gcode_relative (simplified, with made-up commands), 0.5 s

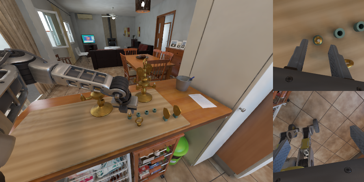R 340 -300 217, 0 0 -100, 0 -100 0, 110. L 449 200 85, 40 7 -91, 17 -98 0, 38. Base. Head 20 31. Camera 124 31 429, 80 30 -52, 35 -94 0

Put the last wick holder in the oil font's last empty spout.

T2 G91 G1 X14.2 Y2.7 Z-33.0
